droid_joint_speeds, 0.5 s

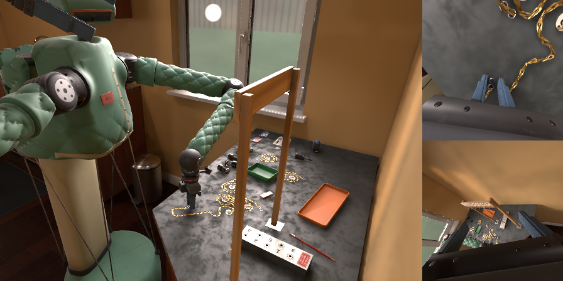R joints 20 79 41 117 -76 89 34, 513 -578 743, 78 37 -50, 17 -90 -40, 110. L joints 80 16 -111 116 -110 73 141, 513 -113 16, 0 -1 -100, 59 -81 1, 23. Torso joints 715. Camera 785 -998 749, -19 88 -43, 98 22 2

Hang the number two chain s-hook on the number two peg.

[0.00, 0.00, 0.00, 0.00, 0.00, 0.00, 0.00, 0.00, -0.01, 0.00, -0.01, -0.01, -0.02, -0.01, 0.00, 0.79, -0.001]
